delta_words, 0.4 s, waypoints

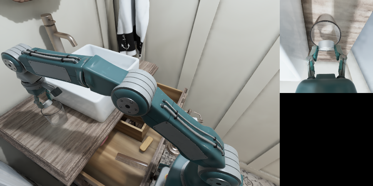R -366 440 391, -9 100 3, -32 0 -95, 37. Camera 803, 1 70 71, 100 -2 0

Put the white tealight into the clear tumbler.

R right 7 down 42 tipnear 1 close 9
